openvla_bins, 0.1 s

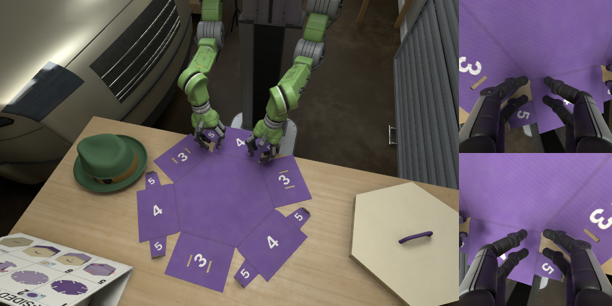R -61 -38 1018, 20 72 66, -97 6 23, 24, tips 19 -20 147, 18 20 147, -18 20 147, -18 -20 147. L 106 0 983, -20 63 75, -88 -46 16, 24, tips 18 20 147, 18 -20 147, -18 -20 147, -18 20 147. Base. Camera 868, -6 -55 -83

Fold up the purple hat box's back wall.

128 130 132 128 128 128 49 128 128 128 128 128 128 128 128 128 128 128 128 128 129 131 128 128 128 49 128 128 128 128 128 128 128 128 128 128 128 128 128 128 128
